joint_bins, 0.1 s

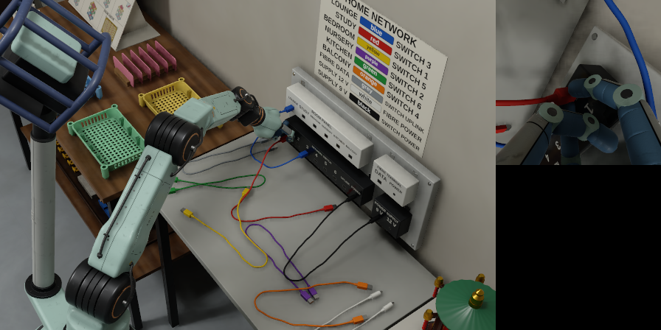R joints -29 35 73 -55 35 68, 683 262 115, 68 -8 -73, 73 -1 68, 22, tips 0 28 102, 11 -9 139, -14 -6 141. Torso joints 114. Base. Camera -269 -919 1465, 40 59 -70, 83 -56 1

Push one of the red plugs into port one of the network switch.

128 128 128 128 128 128 12 128 128 128 128 128 128 128 128 128 128 128 128 128
